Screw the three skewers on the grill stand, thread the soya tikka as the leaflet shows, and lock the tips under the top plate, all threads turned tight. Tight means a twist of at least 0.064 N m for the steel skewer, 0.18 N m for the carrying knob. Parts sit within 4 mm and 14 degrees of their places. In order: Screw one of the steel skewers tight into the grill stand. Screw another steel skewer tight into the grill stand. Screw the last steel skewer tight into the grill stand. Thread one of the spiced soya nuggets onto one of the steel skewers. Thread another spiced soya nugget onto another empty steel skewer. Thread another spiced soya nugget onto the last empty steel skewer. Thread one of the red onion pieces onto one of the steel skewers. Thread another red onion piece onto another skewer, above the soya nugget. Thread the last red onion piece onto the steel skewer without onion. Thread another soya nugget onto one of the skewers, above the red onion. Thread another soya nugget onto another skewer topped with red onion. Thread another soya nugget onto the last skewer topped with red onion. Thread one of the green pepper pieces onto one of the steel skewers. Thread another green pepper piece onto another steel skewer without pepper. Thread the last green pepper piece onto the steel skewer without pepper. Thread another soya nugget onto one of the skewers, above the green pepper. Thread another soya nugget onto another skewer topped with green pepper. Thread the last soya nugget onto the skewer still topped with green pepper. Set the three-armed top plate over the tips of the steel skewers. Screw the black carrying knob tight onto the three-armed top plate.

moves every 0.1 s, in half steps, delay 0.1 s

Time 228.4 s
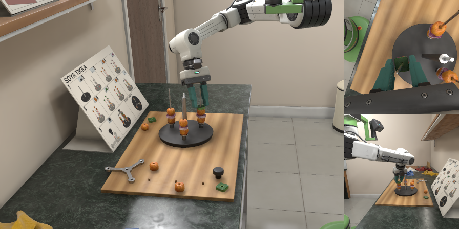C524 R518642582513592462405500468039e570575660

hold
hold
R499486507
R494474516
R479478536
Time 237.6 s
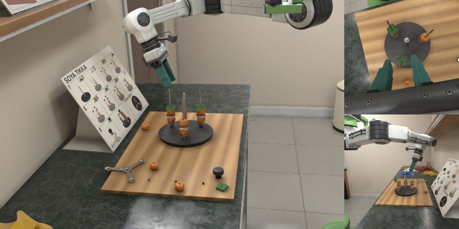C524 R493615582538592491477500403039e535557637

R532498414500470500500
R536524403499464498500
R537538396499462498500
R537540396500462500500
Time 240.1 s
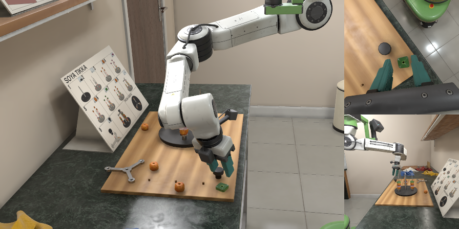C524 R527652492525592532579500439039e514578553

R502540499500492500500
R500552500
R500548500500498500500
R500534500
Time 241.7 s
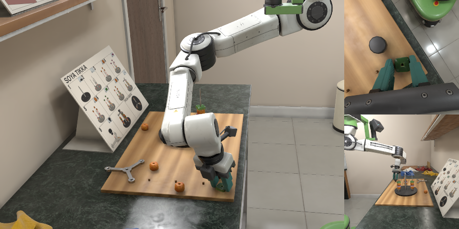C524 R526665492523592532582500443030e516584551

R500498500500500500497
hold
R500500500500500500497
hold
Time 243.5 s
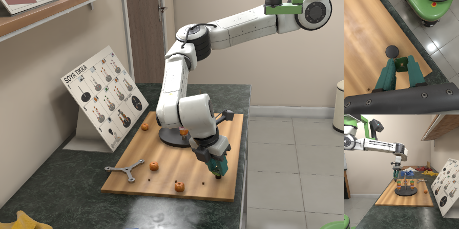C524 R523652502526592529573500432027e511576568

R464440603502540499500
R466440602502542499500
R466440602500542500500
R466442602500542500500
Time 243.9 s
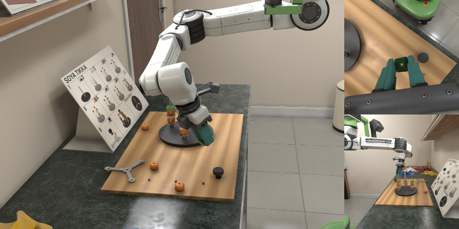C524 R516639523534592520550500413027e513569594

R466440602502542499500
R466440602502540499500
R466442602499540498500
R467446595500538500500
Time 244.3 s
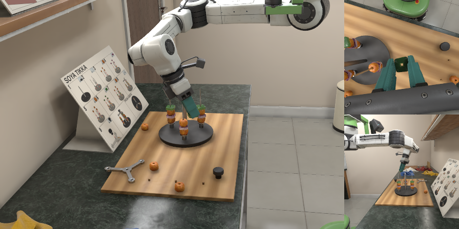C524 R508626545539592509521500402027e521563617

R474456581502532499500
R483476557502524499500
R488502532500514500500
R495514513
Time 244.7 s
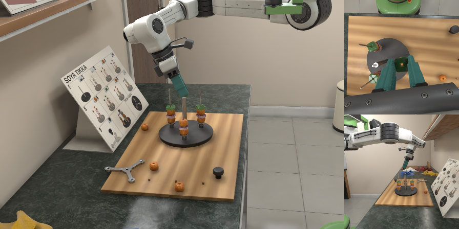C524 R503619560540592500500500400027e527560628

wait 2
R500500500
hold
R500502500
R500510500
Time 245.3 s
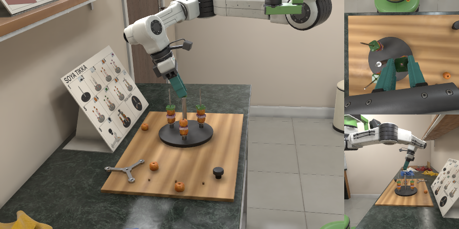C524 R503621561540592500499500400027e528560628

R499520498
R497526499
R500534500
R500556500
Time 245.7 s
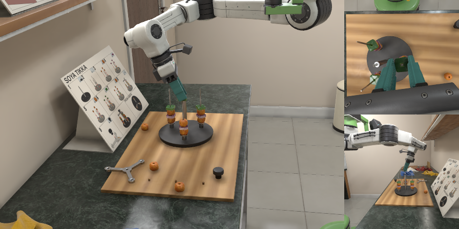C524 R502626561540592500499500400027e527564627

R500576500
R500570500
R500552500500500500512
R500528500
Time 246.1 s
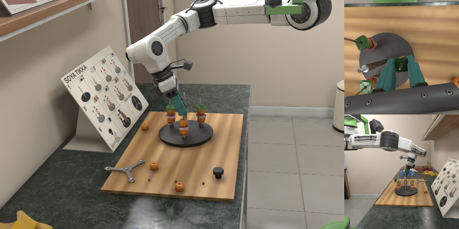C524 R503639561540592500499500400027e527572626

hold
hold
hold
hold
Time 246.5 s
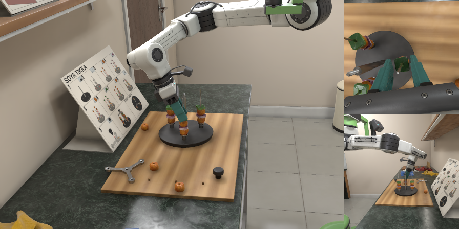C524 R502642561540592500499500400039e527572626

hold
hold
R496488500
R486476498
R465476492
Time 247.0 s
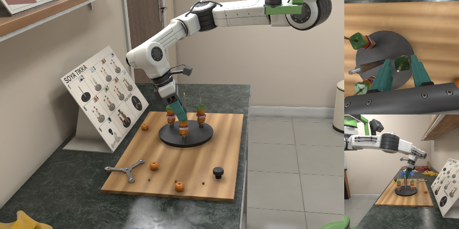C524 R501639561540592500499500400039e527571626

R449488482500502500500
R447510452500504500500
R452528421500506500500
R452540397500506500500
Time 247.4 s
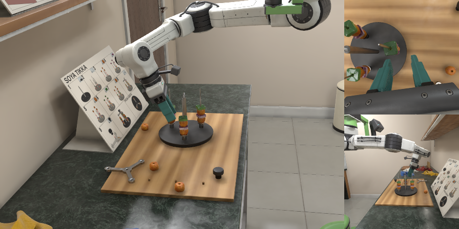C524 R491641551540592498496500400039e520572614

R452542388501506502500
R452542388501508502500
R455540395
R466532423499506503500
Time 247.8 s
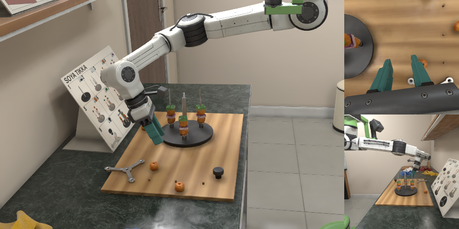C524 R481649528541591497492501400039e513579588

R479520450
R490508478
R498502490500500500500
hold
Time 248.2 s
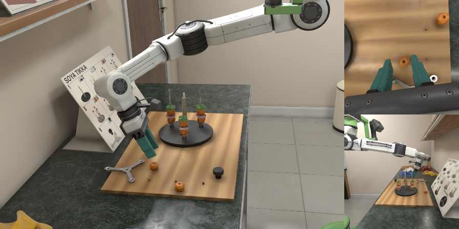C524 R478652522540592496490500401039e512580580

R500500500
hold
R500506500
R499516498
R499532498
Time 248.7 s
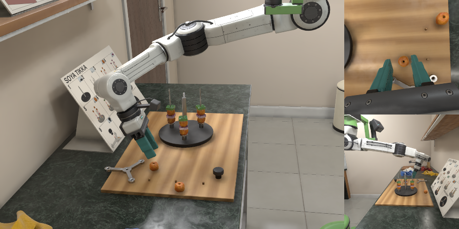C524 R478653521540592496490500400039e512581579

R499550498
R500552500
R500542500
R500524500
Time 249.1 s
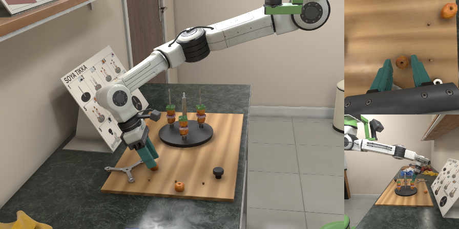C524 R478663521540592496490500401039e514587576

hold
hold
R500498500500500500497
hold
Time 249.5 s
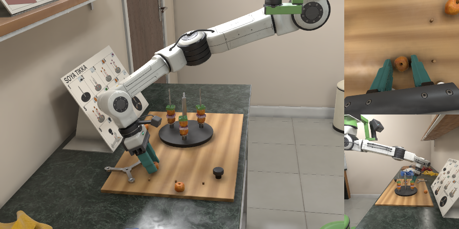C524 R478665521540592496490500400039e514587575

hold
R500500500500500500497
hold
R500500500500500500497
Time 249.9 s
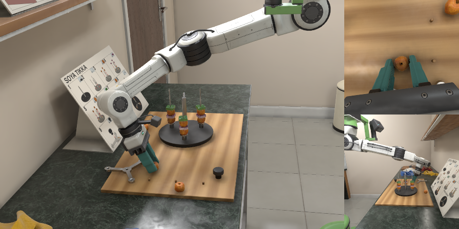C524 R477665521540592496490500400033e514587575

hold
R500498500500500500497
hold
R500498500501500502497
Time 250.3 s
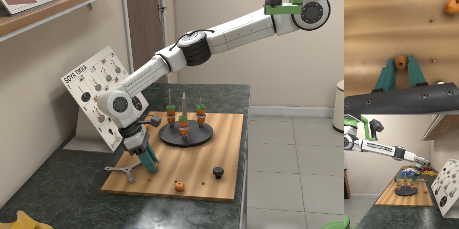C524 R477665521540592496490500400028e514587575

hold
R503500501500500500497
R503500501499500498497
R500500500498500501497
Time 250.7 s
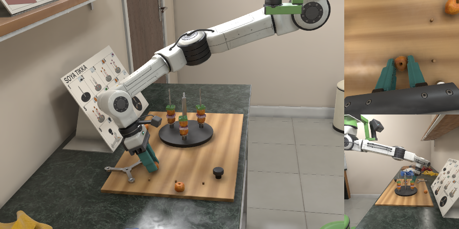C524 R478665521540592496490500400027e514587576

R500498500498500501497
R500498500500500500500
R500500500500500500497
hold
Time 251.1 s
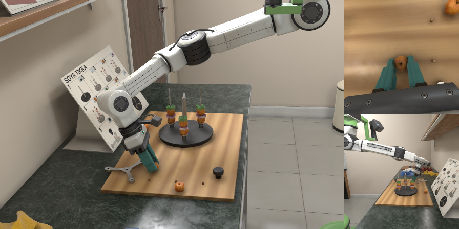C524 R477665521539592496490500400026e514587576

hold
hold
R500484500
R501462502502500499500
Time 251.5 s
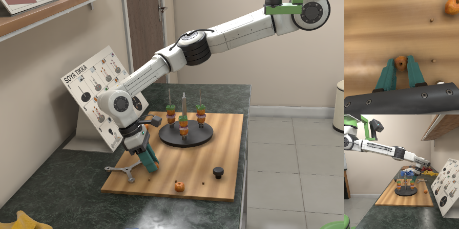C524 R477664521539592496490500400026e514587576

R507432510502500499497
R515410522500498500500
R530404550
R546412574500496500500
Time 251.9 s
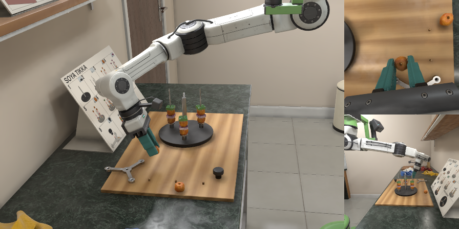C524 R479650525539592496491500400026e512580583

R557422588499494498500
R558426590499494498500e530450612
R559428594501494497500
R559430592501494497500
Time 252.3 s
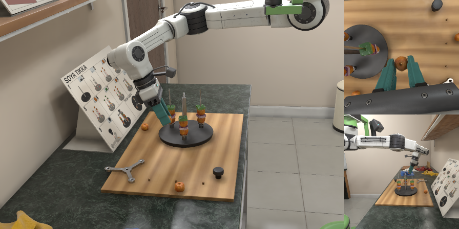C524 R492631545539592498495500400026e519567612

R552438582499494498500
R542450566
R529472544501496497500
R516490524
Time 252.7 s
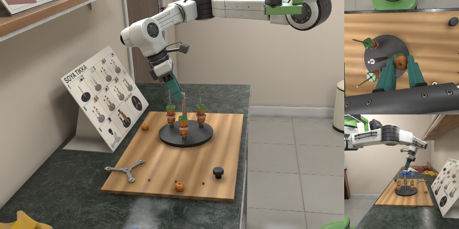C524 R501621559539592499498500400026e527561627

R506500508
hold
R500500500
hold
hold
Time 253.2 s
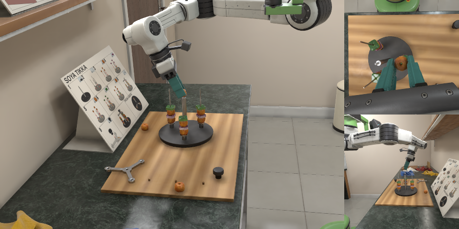C524 R502621561540592500499500400026e527561627

R500510500
R500520500
R500526500
R500530500
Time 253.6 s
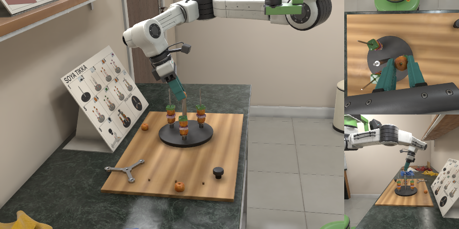C524 R502624561540592500499500400026e527562627

R499548498
R500566500
R500562500
R500548500499500503513
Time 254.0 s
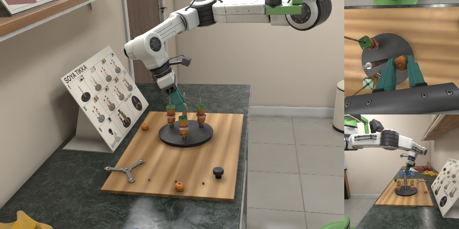C524 R502637561540591500499500400026e527569626

R500524500
hold
R500500500
hold
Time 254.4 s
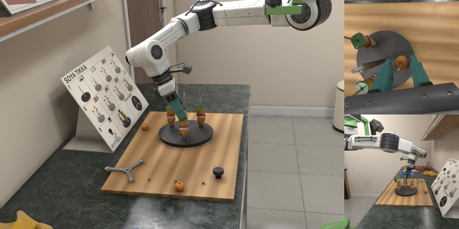C524 R502640561539592499499500400039e527571626

hold
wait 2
R496486500
R487474501
R465476505500504500500
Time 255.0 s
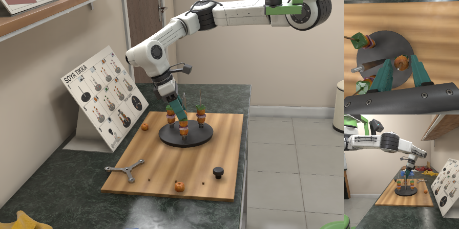C524 R501638561539592499499500400039e527570626

R447486514500508500500
R437500534500520500500
R436512557500532500500
R435522573500540500500
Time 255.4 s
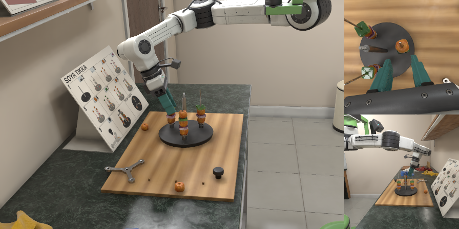C524 R490636566539592495488500401039e526570625

R431524579500544500500
R430524582500546500500
R431526579500544500500
R441536567501538502500
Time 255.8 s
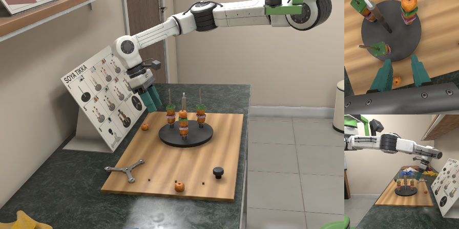C524 R475642582537591483457500409039e527574626

R454544553501530502500
R474544530500516500500
R488538512500506500500
R498522501
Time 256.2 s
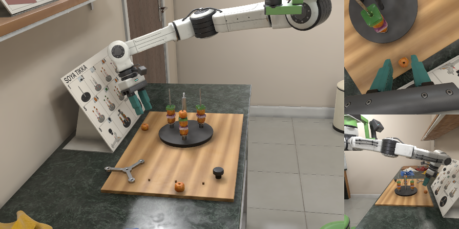C524 R467650592533591476442500419039e526580623

R500508500
hold
hold
hold
hold
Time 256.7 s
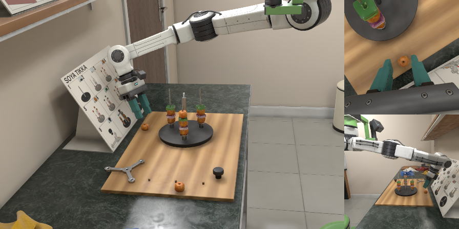C524 R467652592533591476442500419039e526580623

hold
R499496498
hold
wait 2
R501512502
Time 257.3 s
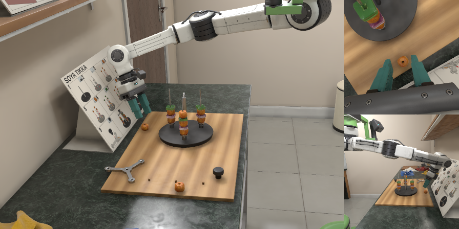C524 R467652592533591476442500419039e526580623

R501526502
R500544500
R500554500503502501500
R500548500
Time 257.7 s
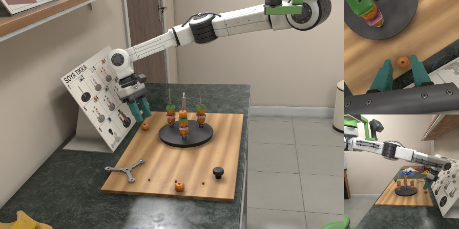C524 R467659592533591476442500419039e526584620

R500532500500500500500
R498516501
hold
hold
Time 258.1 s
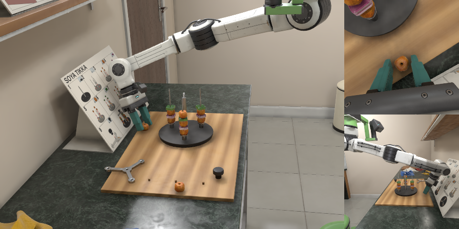C524 R466665592533592477441500419039e525587618

R502498499501500502497
hold
R500498500500500500500
R500500500499500498497
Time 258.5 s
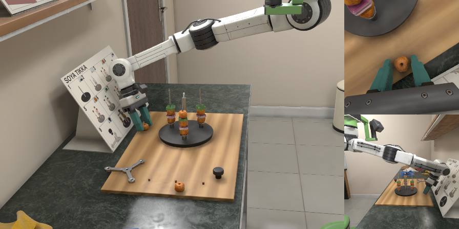C524 R467665592532592477441500419039e526587619

R500500500500500500497
hold
R500498500500500500497
hold
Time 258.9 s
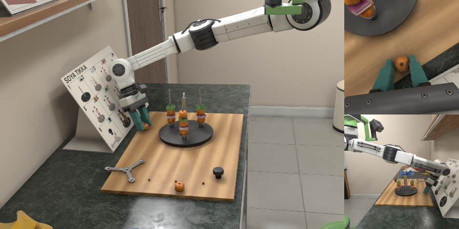C524 R466665592532592477441500419030e526587618

R500500500500500500497
R500500500
R500500500500500500497
hold
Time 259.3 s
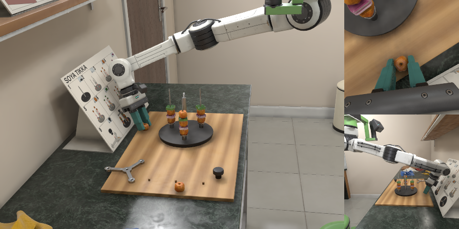C524 R466665592532592477441500419028e525587618

R502500499500500500497
R502500499500500500497
R500500500500500500497
R500500500500500500497
R500500500500500500497
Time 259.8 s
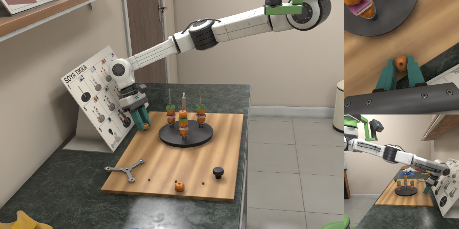C524 R466665592532592477441500419026e525587618

hold
R500490500500500500497
R500472500
R505440497500498500500
R515406495500494500500
R535388490500486500500
